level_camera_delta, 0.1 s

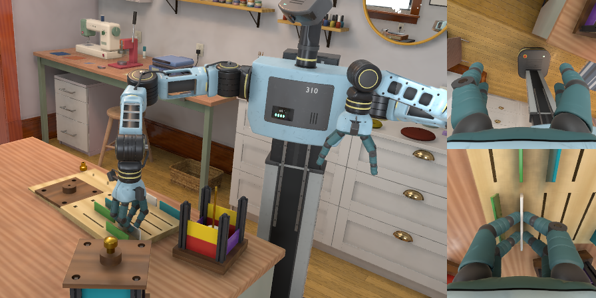R -199 666 1103, 0 100 0, 68 0 74, 0, tips 19 -6 131, 19 7 131, -19 7 131, -19 -7 130. L 347 435 1089, 0 100 0, -96 0 29, 112, tips 19 66 131, 19 -66 131, -19 -66 131, -19 66 131. Base. Camera 712, 3 36 93, 100 -8 0

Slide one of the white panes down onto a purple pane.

R501470500500497500500t500521488i500471481m500470479r500528482 L500500500500500500500 B500500500
